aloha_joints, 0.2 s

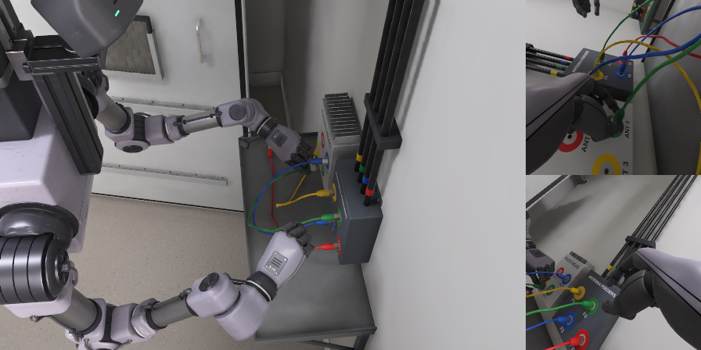R joints -2 -6 130 60 -59 -50, 491 -59 275, 58 60 -55, 34 44 83, 13, tips 15 27 125, 22 67 126, 5 43 74, -11 40 66, -27 38 59. L joints 3 22 108 70 -52 -86, 558 242 136, 72 -14 -68, -20 90 -39, 3, tips 15 -34 124, 22 -59 125, 5 -45 62, -12 -43 56, -28 -40 51. Torso joints 557. Base. Camera 379 -616 1211, 4 62 -79, 100 -8 -1
[0.055, 0.387, 1.878, 1.216, -0.903, -1.501, 0.03, 0.015, -0.034, 0.124, 0.022, -0.059, 0.125, 0.005, -0.045, 0.062, -0.012, -0.043, 0.056, -0.028, -0.040, 0.051, -0.033, -0.105, 2.271, 1.052, -1.037, -0.870, 0.14, 0.015, 0.027, 0.125, 0.022, 0.067, 0.126, 0.005, 0.043, 0.074, -0.011, 0.040, 0.066, -0.027, 0.038, 0.059, 0.557, 0.000, 0.000, 0.000]

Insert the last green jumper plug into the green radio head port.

[0.057, 0.389, 1.876, 1.218, -0.902, -1.501, 0.00, 0.018, -0.044, 0.121, 0.020, -0.049, 0.121, 0.005, -0.045, 0.063, -0.012, -0.043, 0.055, -0.027, -0.040, 0.051, -0.033, -0.105, 2.271, 1.051, -1.037, -0.871, 0.14, 0.014, 0.027, 0.125, 0.022, 0.066, 0.126, 0.005, 0.043, 0.074, -0.011, 0.040, 0.066, -0.027, 0.038, 0.059, 0.557, 0.000, 0.000, 0.000]
